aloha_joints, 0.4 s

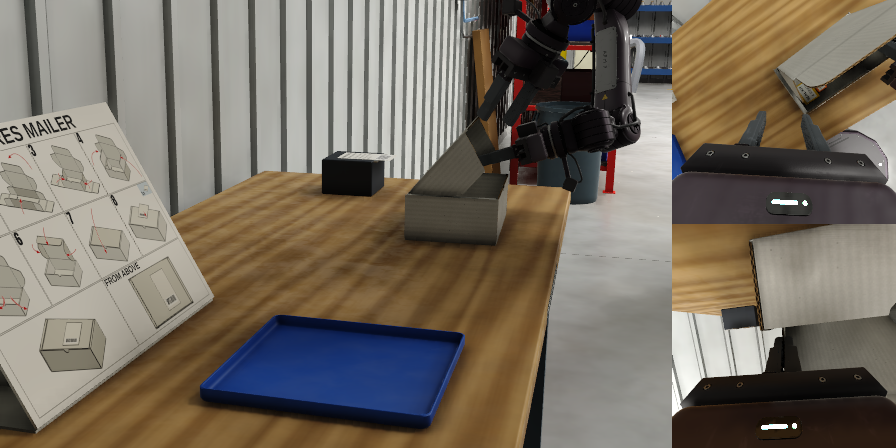R joints 67 23 -147 92 72 -63 -104, 526 -115 106, 95 6 -31, -5 100 3, 2. L joints 104 49 -120 128 -54 -31 124, 459 145 225, 50 -10 -86, -54 -81 -22, 50. Torso joints 839. Base. Camera 220 1622 400, 32 -92 -23, -94 -33 0
[1.821, 0.859, -2.099, 2.238, -0.942, -0.549, 2.167, 0.46, 1.165, 0.410, -2.558, 1.605, 1.248, -1.107, -1.806, 0.02, 0.839, 0.000, 0.000, 0.000]

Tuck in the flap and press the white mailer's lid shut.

[1.932, 0.745, -2.041, 2.141, -1.058, -0.253, 2.000, 0.46, 1.166, 0.407, -2.561, 1.605, 1.259, -1.108, -1.813, 0.00, 0.838, 0.000, 0.000, 0.000]
